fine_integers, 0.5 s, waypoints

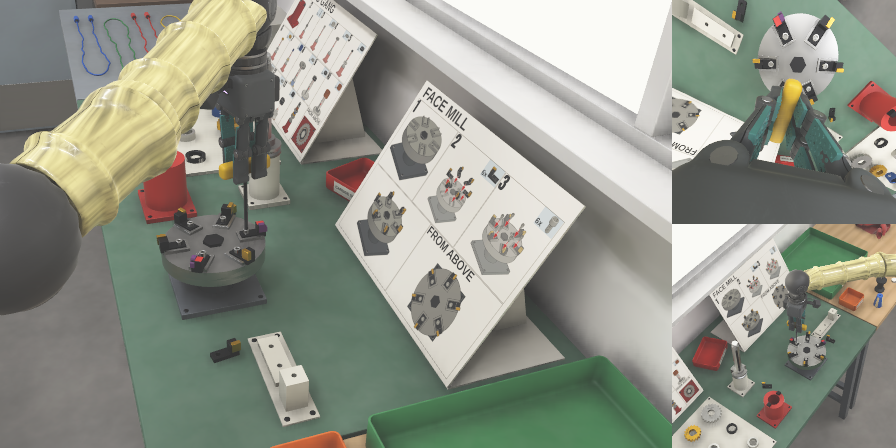R 828 -32 210, 0 0 -100, -23 97 0, 17. Camera 570 -916 700, 35 76 -54, 92 -39 5
82807,-3216,20960,3654,-31175,55,1667

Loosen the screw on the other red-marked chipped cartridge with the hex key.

82802,-3245,21609,-6549,-30753,98,0
